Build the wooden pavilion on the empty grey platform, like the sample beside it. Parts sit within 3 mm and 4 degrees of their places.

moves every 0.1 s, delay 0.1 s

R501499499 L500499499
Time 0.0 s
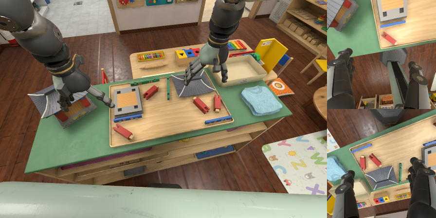C556 R542594350500600501400500506126t500425645i523574647m500574647r477574647e591501297 L436594321500600501600500495126t500576645i523426647m500426647r477426647e382495275 E502555

R501497499 L500497499
R501493499e499494501 L501493499e501493502
R500486498e499487502 L501486498e501486503
R500480498e499481502 L501480498e501480503
R501476498e498479501 L500476498e502478501
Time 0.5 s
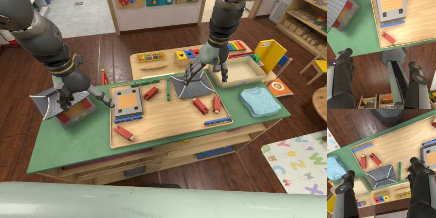C556 R542594350500600501400500506126t500425645i523574647m500574647r477574647e591502297 L436594321500600501600500495126t500576645i523426647m500426647r477426647e382496275 E502555

R501473499e498478499 L500473499e502477499
R500475499e498479500 L501475499e502478500
R500478499e498480501 L501477499e502479502
R501481499e499482502 L501481499e501481503
R501481499e499482502 L501480499e501481503
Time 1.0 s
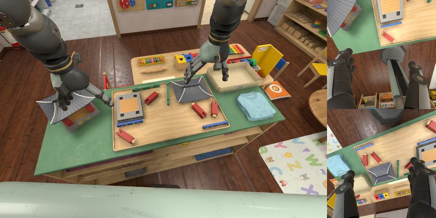C556 R542592350500600501400500506126t500425645i523574647m500574647r477574647e591502296 L436592321500600501600500495126t500576645i523426647m500426647r477426647e382495274 E502555

R501480499e499481501 L501479499e501480502
R500479498e498480501 L500479499e501479502
R500479498e498480502 L500480498e501479502
R500479499e499480502 L501479498e501479503
R501477499e499480501 L501477499e502478502
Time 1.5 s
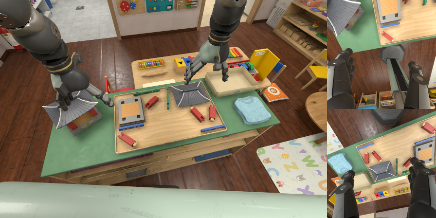C556 R542593350500600501400500506126t500425645i523574647m500574647r477574647e591502296 L436593321501600501600500495126t500576645i523426647m500426647r477426647e382495274 E502555

R501478499e499480501 L501478499e502479502
R501480499e499481501 L501480499e501480503
R501485498e499483503 L500484498e501482505
R500490498e499488503 L500490499e501487505
hold
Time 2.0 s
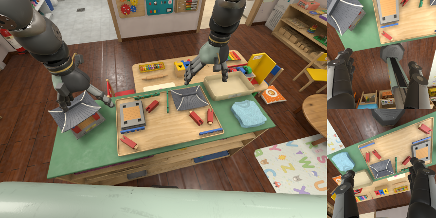C556 R542594350500600501400500506126t500425645i523574647m500574647r477574647e591502296 L436594321500600501600500495126t500576645i523426647m500426647r477426647e382496275 E502555

R501499499
hold
hold
L501498498
B500500502
B502498509
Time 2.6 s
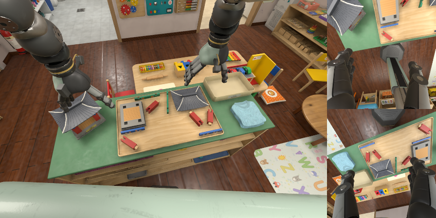C556 R542594350500600501400500506126t500425645i523574647m500574647r477574647e591501297 L436594321500600501600500495126t500576645i523426647m500426647r477426647e382495275 E502555

B504496521
B506494534
B508493544
B510492554
B512490563
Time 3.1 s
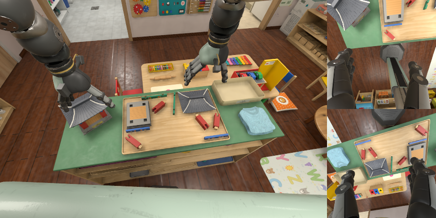C556 R542594350500600501400500506126t500425645i523574647m500574647r477574647e591502297 L436594321500600501600500495126t500576645i523426647m500426647r477426647e382495275 E502555

B513489570
B514488575
B514488577
B514488577
B514488576
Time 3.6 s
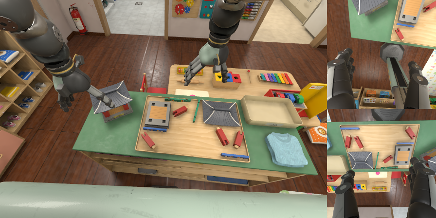C556 R542594350500600500400500506126t500425645i523574647m500574647r477574647e591501297 L436594321501600501600500495126t500576645i523426647m500426647r477426647e382495275 E502555

B514489572
B513490566
B511491557
B508492548
B506494538
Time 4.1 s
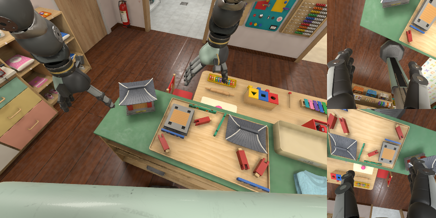C556 R542594350500600500400500506126t500425645i523574647m500574647r477574647e591501296 L436594321501600501600499495126t500576645i523426647m500426647r477426647e382495275 E502555

B504496525
B503498513
hold
hold
hold
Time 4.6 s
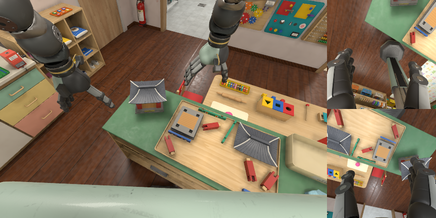C556 R542594350500600501400500506126t500425645i523574647m500574647r477574647e591501297 L436594321501600501600499495126t500576645i523426647m500426647r477426647e382495275 E502555

hold
R501501498500501500500
R504509499501504500500t500503500i500496500m500496500r500496500
R509520499503509500500t500507500i500493500m500493500r500493500
R514533499504514499500t500510500i500490500m500490500r500490500
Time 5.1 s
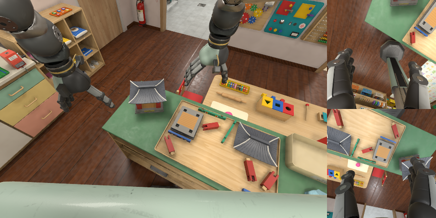C556 R542596350500600501400500508126t500425645i523573647m500573647r477573647e592502297 L436594321501600501600500495126t500576645i523426647m500426647r477426647e382495275 E502555

R518543499505519499500t500511500i500490500m500490500r500490500
R520551500506522499500t500509500i500489500m500489500r500489500e513528508
R522557500506525498500t500508500i500489500m500489500r500489500e510531510
R522557500506525497500t500506499i500489499m500489499r500489499e504533512
R522559499506526497500t500506499i500489499m500489499r500489499e502536512
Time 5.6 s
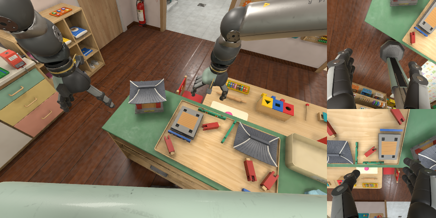C556 R551620350505599509410500543101t500439646i523557647m500557647r477557647e599516301 L436594321500600501600500495126t500576645i523426647m500426647r477426647e382495275 E502555

R521559499506526496500t500506500i500489500m500489500r500489500e503545512
R521558500506525496500t500508499i500489500m500489500r500489500e503554511
R522558501505525496500t500509499i500488500m500488500r500488500e498555510
R522558500504525495500t500510500i500489500m500489500r500489500e492550509
R521559500504525494500t500510500i500495500m500495500r500495500e484545509
